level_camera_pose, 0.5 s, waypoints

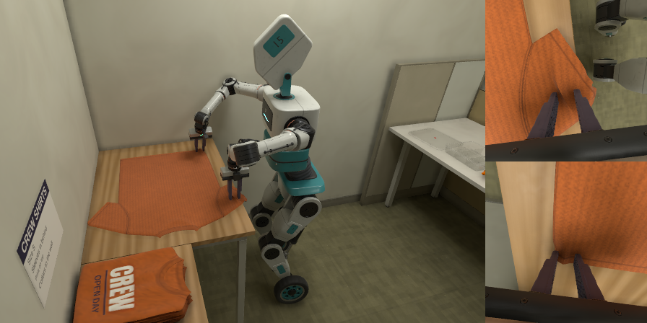R -239 973 1736, -10 94 33, -96 0 -29, 31. L -19 976 1276, 0 100 1, 96 0 29, 32. Base. Camera 1771, 1 52 85, 100 -2 0
R440743684490594533404500471031 L495744569500600501596500529032 B500500500

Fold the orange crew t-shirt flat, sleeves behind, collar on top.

R439744683490594533404500471019 L494745568500600500596500530018
